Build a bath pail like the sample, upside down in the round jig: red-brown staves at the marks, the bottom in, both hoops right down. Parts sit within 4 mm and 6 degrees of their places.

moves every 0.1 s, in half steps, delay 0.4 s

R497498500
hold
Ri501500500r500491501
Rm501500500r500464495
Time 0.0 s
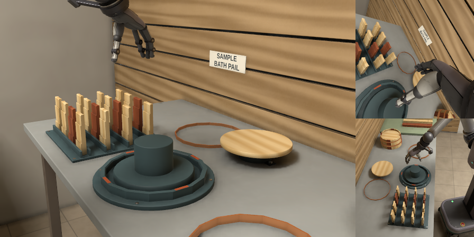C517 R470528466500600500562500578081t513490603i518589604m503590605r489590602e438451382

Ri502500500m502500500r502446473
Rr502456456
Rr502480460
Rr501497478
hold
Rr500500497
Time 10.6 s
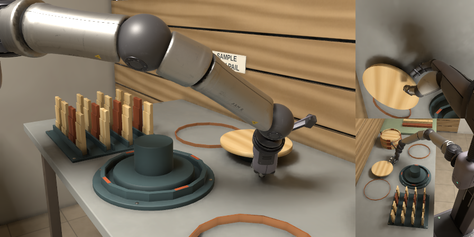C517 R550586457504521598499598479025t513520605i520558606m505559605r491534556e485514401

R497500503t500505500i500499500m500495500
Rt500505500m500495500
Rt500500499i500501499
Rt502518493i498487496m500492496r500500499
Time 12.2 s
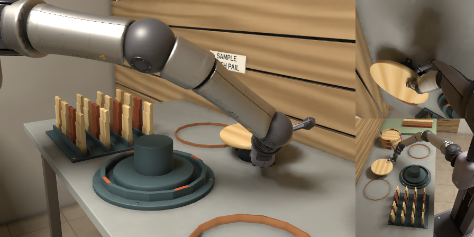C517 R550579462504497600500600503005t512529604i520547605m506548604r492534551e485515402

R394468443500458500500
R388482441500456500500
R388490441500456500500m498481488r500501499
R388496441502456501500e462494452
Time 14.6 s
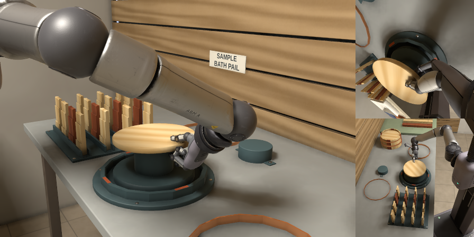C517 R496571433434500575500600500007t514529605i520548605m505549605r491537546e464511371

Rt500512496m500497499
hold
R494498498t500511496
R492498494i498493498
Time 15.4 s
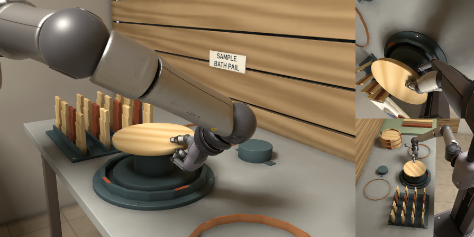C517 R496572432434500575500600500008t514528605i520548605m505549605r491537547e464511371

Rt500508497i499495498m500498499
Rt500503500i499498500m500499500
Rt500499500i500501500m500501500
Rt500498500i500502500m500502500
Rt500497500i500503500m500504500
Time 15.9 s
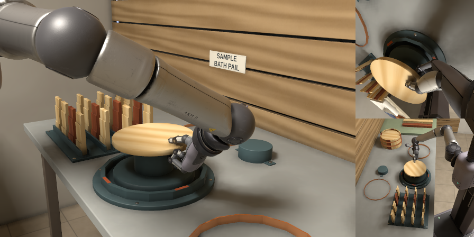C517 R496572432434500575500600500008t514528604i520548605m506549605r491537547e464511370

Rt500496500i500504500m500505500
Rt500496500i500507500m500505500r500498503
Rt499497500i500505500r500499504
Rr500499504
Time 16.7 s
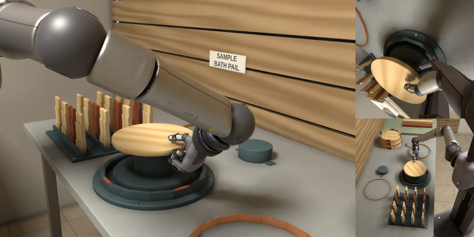C517 R495571432434500575500600500022t513522605i520557606m506556605r491535550e464511370

R528500468
R532500467
R532498467
R527494470
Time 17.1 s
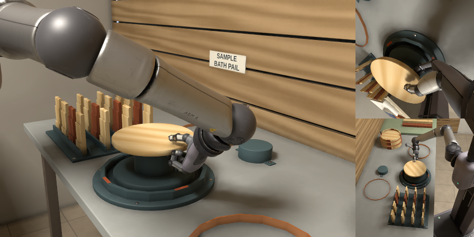C517 R497571430434500575500600500022t513522605i520557606m506557605r492534555e464511371

R518476481
R508454491
R501424498
R499402502
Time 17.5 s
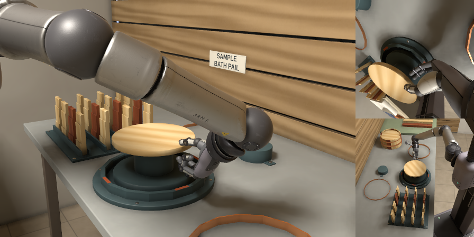C517 R503571424434500575500600500022t513522605i520557606m506557605r492534556e466512373

R499392502
R499392502
R499408502
R499430502
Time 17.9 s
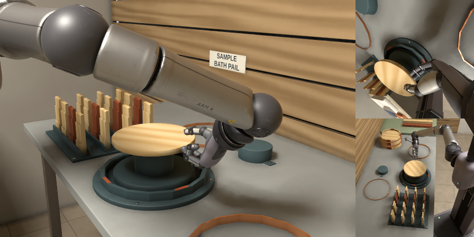C517 R504560422434500575500600500022t513522605i520557606m506557605r492534556e464510370

R499458502
R499480502
R499494502500500500500
hold
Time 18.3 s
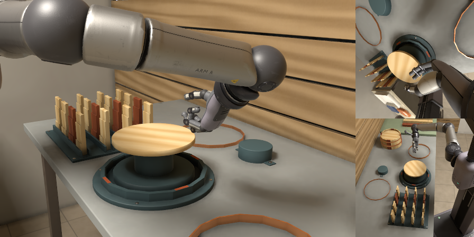C517 R504544422434500575500600500022t513522605i520557606m506557605r492534556e461506368

hold
R499498504
R497498510503494497500
R495500522506486492500
R492500535511474486500
R490502551518464481500
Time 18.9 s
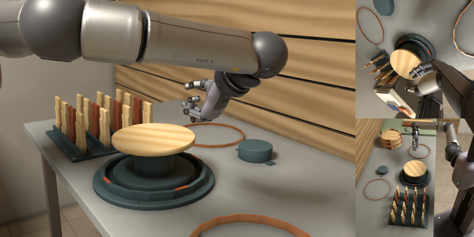C517 R504542422434500575500600500022t513522605i520557606m506557605r492534556e460506368

R484502564526452474500
R479502578532440469500
R472502586540430466500e551508548
R465502595546420462500e555502559
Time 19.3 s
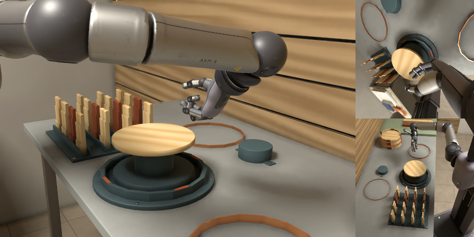C517 R503542427425501566507600507022t513522605i520557606m506557605r492534556e463507370

R458504600554412461500
R451506606560404461500
R443506606568396463500
R438506606574390465500
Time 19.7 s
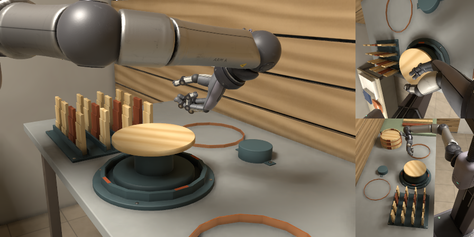C517 R498542440405506531518592534022t513522605i520557606m506557605r492534556e471509378

R431508606579386468500
R426508605581382473500
R422508601584380478500
R418508599585380483500
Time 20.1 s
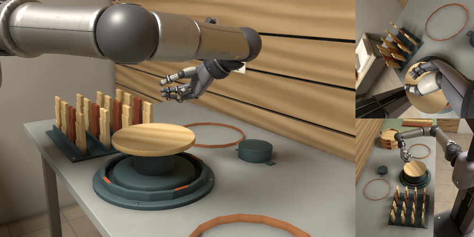C517 R488544456407527477502567574022t513522605i520557606m506557605r492534556e481510392

R415510593584380491500
R412510588581382495500
R410508584577384500500e504504603
R408506577573388505500
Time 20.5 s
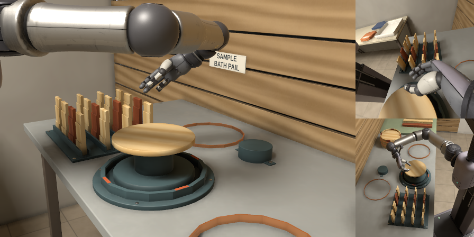C517 R477547473444560443449529581022t513522605i520557606m506557605r492534556e488509411

R409504568568394508500
R411502560561402510500
R416502551554412513500
R422502543547422512500e483494566
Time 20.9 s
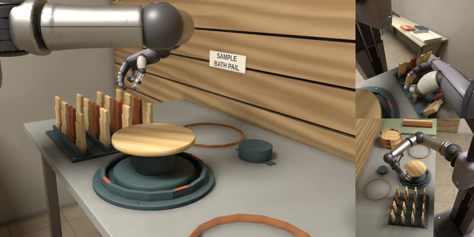C517 R462550489484587453406501533022t513522605i520557606m506557605r492534556e489509430

R431500535538432513500e482490557
R443498526531444509500
R455498518522458508500
R468498511516472505500
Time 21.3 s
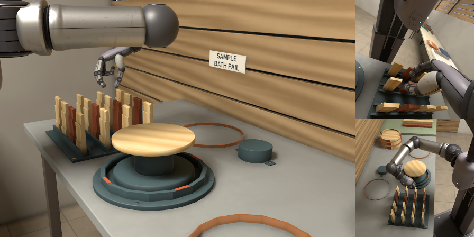C517 R448551499496598480403492476022t513522605i520557606m506557605r492534556e486509444

R482498506
R490500502503494503500
hold
hold
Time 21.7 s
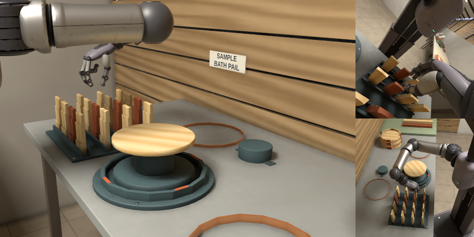C517 R440551503495600495415493449022t513522605i520557606m506557605r492534556e484508451

hold
hold
R498498499
R498498496
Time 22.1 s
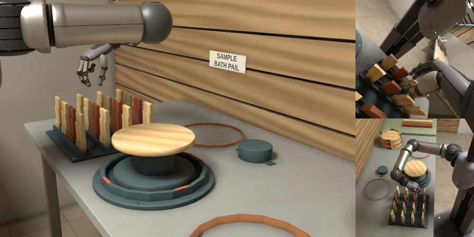C517 R439551504494600496416493446022t513522605i520557606m506557605r492534556e484508452

hold
hold
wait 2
R497524500t500501500i500498500m500499500
R497550500
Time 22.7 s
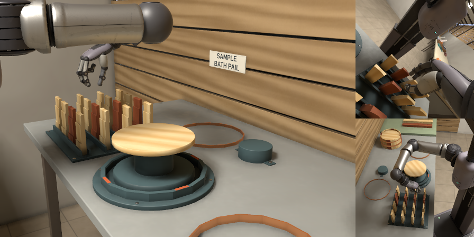C517 R439551503494600496416493446022t513522605i520557606m506557605r492534556e484508451

R497572500
R497576500
R497562500
R498542499
R497522500
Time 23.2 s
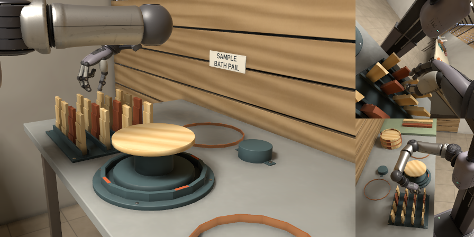C517 R439558503494600496416492446020t513523605i520555606m506556605r492534556e484511452

hold
hold
hold
hold
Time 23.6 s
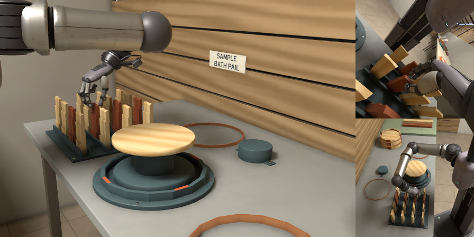C517 R439567503494600496416492446020t513523605i520555606m506556605r492534556e483514452

R498502499501500498500t500506500i500494500m500494500
R499506502
R499506502t500506500i500493500m500494500
Rt500506500i500493500m500494500
Rt500506500i500493500m500494500
Rt500501499i499496499m500494499
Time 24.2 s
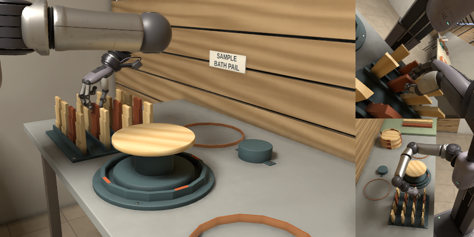C517 R439568503494600496416493446015t513525605i520553606m506553606r492534556e483514452

Rt500506498i499496498m499498498
Rt501511496i498495497m499497497r500500498
Rt502517495i499496498m499497498
Ri499496498r500500497
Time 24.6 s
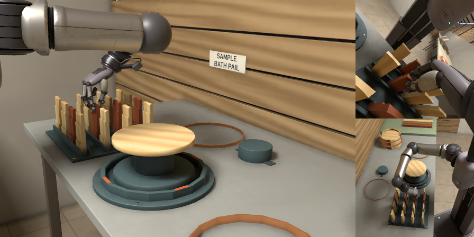C517 R439568504494600496416493446005t513529606i521547607m506547606r492534556e483514452

Rt502514496i499496498
R497498500t502514495i499496497r500500498
R497488500
R498474499r500500498
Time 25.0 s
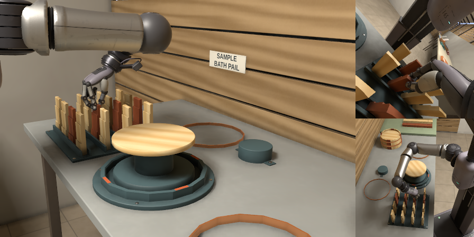C517 R439568504494600496416493446003t512529605i520544606m505546605r492534554e483514452

R498454499500508500500
R498440499500516500500t501512496i498492498r500500498e509482479
R498432499500528500500e511482473
R498432499500538500500i498492497m500495497r500501498
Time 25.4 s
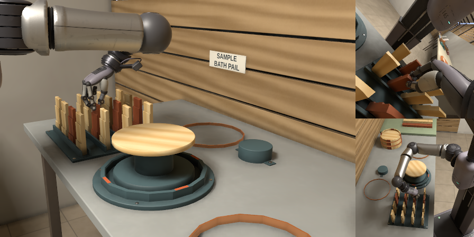C517 R439567504494600496416493446003t513531605i521546606m505547605r492534552e483513452

R500432497500546500500
R503432497500548500500
R507434495500548500500r500501498
R512436492500546500500
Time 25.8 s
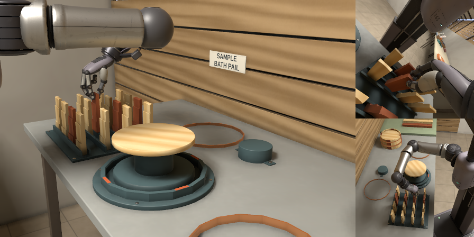C517 R439557504494600497410493456003t513531605i521546606m505547606r492534550e485510448

R520440488500546500500
R525442484500546500500
R533450481500548500500
R539456477500548500500
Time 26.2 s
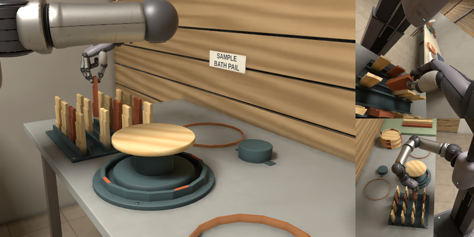C517 R440546503494600499402494483003t513531605i520546606m505547605r492536548e488505439

R546466475499548502500
R550472473499546502500
R554480471500546500500
R555486470500546500500
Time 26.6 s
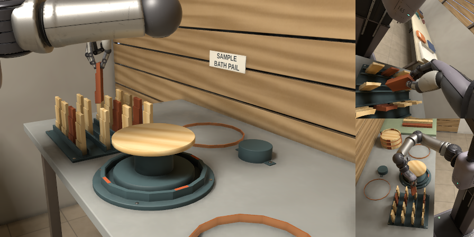C517 R446536500494600501401494512003t513531605i520546606m505547605r492536547e489502427

R555492470500548500500
R555496470498548499500
R555498470498546499500
R555498470500546500500
